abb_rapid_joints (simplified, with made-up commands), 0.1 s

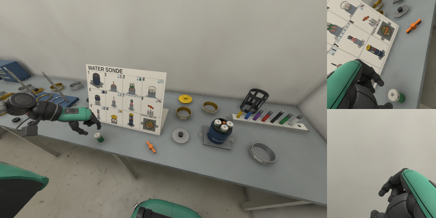R joints 148 14 -59 55 58 -98 34, 479 -96 771, 57 0 -82, 82 -1 57, 17, tips 15 24 124, 15 70 126, 6 43 74, -10 40 66, -22 39 60. L joints 55 115 -72 122 129 -38 -60, 341 400 88, 0 1 -100, -70 71 1, 21, tips 15 -21 124, 15 -72 126, 7 -43 74, -10 -40 66, -22 -39 59. Torso joints 237. Base. Head 13 38. Camera 141 19 491, 68 18 -71, 22 -97 -3
T_ROB_R: MoveAbsJ [148.2,14.1,-58.6,55.4,57.7,-97.9,33.6], v10, fine, tool0;
T_ROB_R: g_MoveTo 17.4;
T_ROB_R: Set_thumb [15.3,24.1,124.5];
T_ROB_R: Set_index [15.4,69.7,125.5];
T_ROB_R: Set_middle [6.2,43.2,74.2];
T_ROB_R: Set_ring [-9.8,40.0,66.0];
T_ROB_R: Set_little [-21.6,38.9,59.9];
T_ROB_L: MoveAbsJ [55.2,115.0,-71.6,121.5,129.0,-38.1,-60.0], v10, fine, tool0;
T_ROB_L: g_MoveTo 21.4;
T_ROB_L: Set_thumb [15.3,-21.4,124.1];
T_ROB_L: Set_index [15.3,-72.4,125.7];
T_ROB_L: Set_middle [6.5,-43.2,74.3];
T_ROB_L: Set_ring [-9.8,-40.2,65.7];
T_ROB_L: Set_little [-21.6,-39.4,59.5];
Set_torso [237.3];
Set_base [0.0,0.0,0.0];
Set_head [12.9,37.8];

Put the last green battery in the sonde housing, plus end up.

T_ROB_R: g_MoveTo 17.6;
T_ROB_R: Set_thumb [15.2,24.2,124.5];
T_ROB_R: Set_index [15.3,69.9,125.5];
T_ROB_R: Set_middle [6.2,43.3,74.4];
T_ROB_R: Set_ring [-9.9,39.9,65.9];
T_ROB_R: Set_little [-21.3,38.9,59.9];
T_ROB_L: MoveAbsJ [54.9,114.5,-72.1,121.5,128.7,-37.3,-60.2], v20, fine, tool0;
T_ROB_L: g_MoveTo 21.7;
T_ROB_L: Set_thumb [15.4,-21.3,124.1];
T_ROB_L: Set_index [15.3,-72.2,125.7];
T_ROB_L: Set_middle [6.5,-43.3,74.5];
T_ROB_L: Set_ring [-9.9,-40.2,65.6];
T_ROB_L: Set_little [-21.4,-39.5,59.6];
Set_base [0.0,-0.1,0.0];
